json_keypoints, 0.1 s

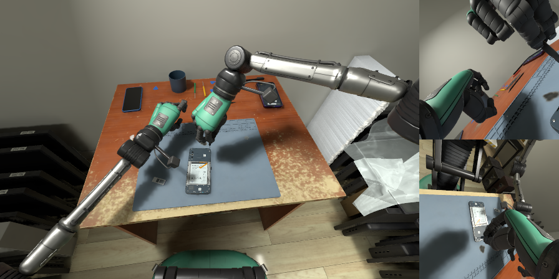R 462 -4 849, 10 3 -99, -74 67 -6, 0, tips 13 38 125, 21 48 122, 4 54 123, -9 33 67, -19 34 62. L 582 94 824, 73 -26 -63, -52 38 -76, 10, tips 17 -29 107, 18 -65 108, 6 -43 74, -10 -40 66, -21 -40 60. Base. Head 0 44. Camera 149 0 1257, 60 0 -80, 0 -100 0
{"right": {"points": [449.4, -7.6, 968.4, 469.4, -11.1, 849.7, 454.6, 2.3, 848.5], "thumb": [13.0, 38.1, 124.5], "index": [20.6, 48.1, 122.5], "middle": [4.1, 53.9, 122.7], "ring": [-8.8, 32.6, 67.3], "little": [-19.3, 34.1, 62.4]}, "left": {"points": [495.0, 125.5, 900.2, 574.5, 100.3, 812.7, 590.5, 88.6, 835.8], "thumb": [17.3, -28.9, 106.6], "index": [17.8, -65.4, 108.1], "middle": [5.9, -43.2, 73.9], "ring": [-9.7, -39.9, 65.8], "little": [-20.9, -39.5, 59.5]}, "base": [0.0, 0.0, 0.000], "head": [0.003, 0.766]}

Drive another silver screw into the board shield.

{"right": {"points": [455.0, -14.1, 968.0, 474.7, -8.5, 849.3, 455.1, -2.8, 848.1], "thumb": [11.0, 46.1, 121.7], "index": [20.3, 46.6, 122.0], "middle": [4.7, 49.0, 120.3], "ring": [-9.0, 32.6, 66.8], "little": [-18.3, 34.2, 62.6]}, "left": {"points": [494.8, 125.6, 900.2, 574.4, 100.3, 812.7, 590.3, 88.6, 835.8], "thumb": [17.3, -28.4, 106.8], "index": [17.8, -64.7, 108.0], "middle": [5.8, -43.3, 74.1], "ring": [-9.7, -40.3, 65.1], "little": [-20.7, -39.5, 59.7]}, "base": [0.0, 0.1, 0.000], "head": [0.004, 0.766]}
